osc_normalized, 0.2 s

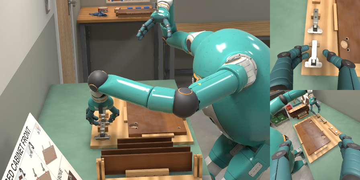R 288 -240 1092, 42 67 -61, 78 -61 -13, 126, tips 0 -75 146, 12 74 147, -12 74 147. L 584 138 879, -9 -52 -85, -99 16 0, 36, tips 0 30 145, 12 -24 145, -12 -24 145. Base. Camera 756 1678 1585, -18 -92 -36, -98 20 -3

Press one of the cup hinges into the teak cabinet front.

[0.000, 0.000, 0.000, 0.000, 0.000, 0.000, -1.00, 0.000, 0.000, 0.000, 0.000, 0.000, 0.000, 0.000, 0.000, 0.000, 0.003, -0.004, -0.003, 0.000, 0.000, 0.000, 0.54, 0.000, -0.017, -0.001, 0.000, 0.010, 0.004, 0.000, 0.010, 0.004, 0.000, 0.000, 0.000]
